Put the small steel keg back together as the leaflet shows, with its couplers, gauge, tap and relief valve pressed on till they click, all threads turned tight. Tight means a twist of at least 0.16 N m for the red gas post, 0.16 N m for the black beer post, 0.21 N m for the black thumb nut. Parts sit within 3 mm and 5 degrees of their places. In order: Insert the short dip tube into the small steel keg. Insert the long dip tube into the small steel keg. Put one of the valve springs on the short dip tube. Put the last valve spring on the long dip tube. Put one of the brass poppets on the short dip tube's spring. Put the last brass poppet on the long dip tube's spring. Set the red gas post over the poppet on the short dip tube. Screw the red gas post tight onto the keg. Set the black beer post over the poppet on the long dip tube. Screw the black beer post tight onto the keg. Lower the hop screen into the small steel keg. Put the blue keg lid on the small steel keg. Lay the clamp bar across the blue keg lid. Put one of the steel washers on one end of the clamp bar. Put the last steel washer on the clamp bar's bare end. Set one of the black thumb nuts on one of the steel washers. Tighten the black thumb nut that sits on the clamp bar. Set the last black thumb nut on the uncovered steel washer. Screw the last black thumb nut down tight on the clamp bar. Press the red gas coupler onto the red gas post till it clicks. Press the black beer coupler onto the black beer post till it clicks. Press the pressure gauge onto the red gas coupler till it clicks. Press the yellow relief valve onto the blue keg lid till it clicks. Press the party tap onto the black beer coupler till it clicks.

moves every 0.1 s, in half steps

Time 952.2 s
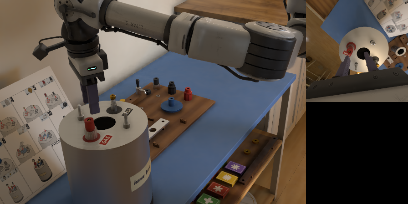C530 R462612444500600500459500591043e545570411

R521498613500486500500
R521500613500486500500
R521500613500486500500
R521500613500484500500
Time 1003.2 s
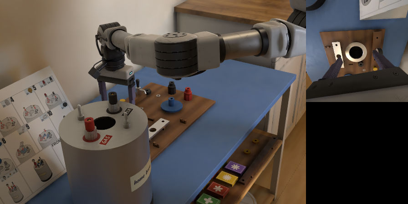C530 R465664530500600499410500543092e510589453

R500508500502500500500
hold
hold
hold
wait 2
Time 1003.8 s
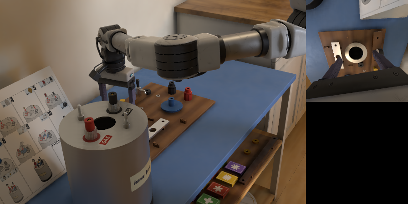C530 R465665530500600500410500543092e510590452

hold
R502512500
R506522499
R506528499498500500500
R502524498
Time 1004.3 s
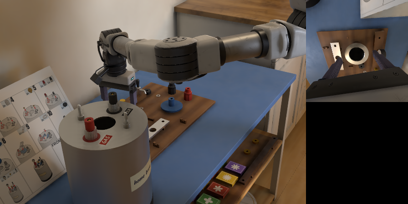C530 R466668530500600500410500543092e510592452

R500518500
R500512500
hold
hold
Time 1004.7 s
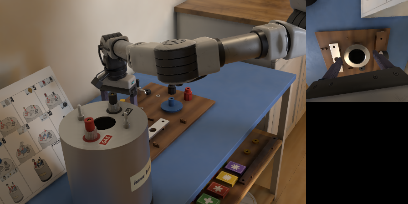C530 R466671530500600499410500543092e509593453

hold
R500500500500500500460
R500500500500500500460
R500500500500500500460
hold
R500500500500500500460
